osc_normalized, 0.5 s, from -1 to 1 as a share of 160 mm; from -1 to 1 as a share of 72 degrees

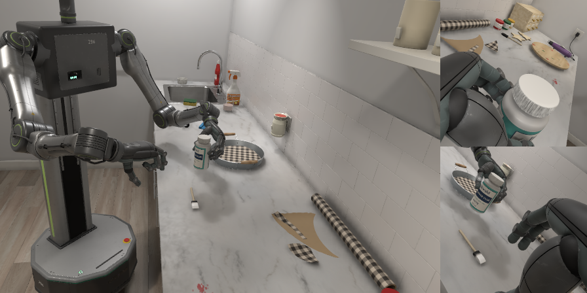R 771 -241 1129, 8 37 -93, 19 91 37, 71, tips 18 11 148, 28 101 149, 7 100 149, -12 48 79, -25 46 71. L 741 103 1081, 2 -87 -49, -100 -2 0, 56, tips 18 -17 148, 25 -91 149, 4 -92 150, -15 -87 144, -33 -87 130. Camera 1440 -909 1667, -48 78 -42, 83 55 8

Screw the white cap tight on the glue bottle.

[0.000, -0.003, -0.001, 0.000, 0.000, 0.000, -0.25, 0.000, 0.000, 0.000, 0.000, 0.000, 0.000, 0.000, 0.000, 0.000, 0.000, 0.000, 0.000, 0.000, 0.000, 0.000, 0.145, -0.736, -0.002, 0.004, -0.003, -0.089, 0.27, 0.000, 0.000, 0.000, 0.000, 0.000, 0.000, 0.000, 0.000, 0.000, 0.000, 0.000, 0.000, 0.000, 0.000, 0.000]
